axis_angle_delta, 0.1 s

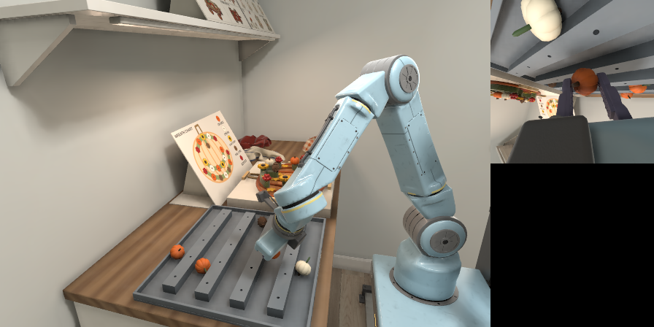R 426 191 932, 31 -40 -86, 46 86 -23, 34. Base. Camera 291 802 1363, 30 -89 -34, -95 -31 -4

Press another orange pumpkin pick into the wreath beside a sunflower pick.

position: -0.9 -0.2 0.1; rotation: 0.00 0.03 -1.00 15.5; gripper: 0.0
base: 0.0 0.0 0.0
